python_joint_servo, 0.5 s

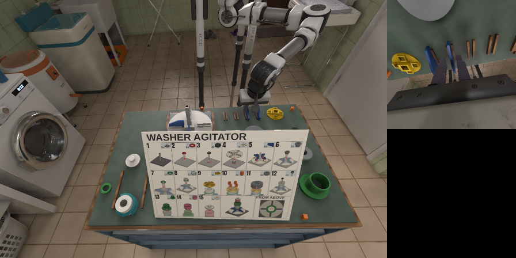R joints -59 95 97 109 79 90 -49, 667 44 58, -21 0 -98, 0 -100 0, 23. Torso joints 681. Base. Camera 1216 -167 627, -62 -5 -78, 0 100 -7
arm.servo_j([-1.034, 1.651, 1.695, 1.903, 1.379, 1.566, -0.853])
arm.gripper.move(0.023)
torso.move(0.681)
base.move(0.000, 0.000, 0.000)

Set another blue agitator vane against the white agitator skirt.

arm.servo_j([-1.038, 1.631, 1.726, 1.912, 1.410, 1.542, -0.857])
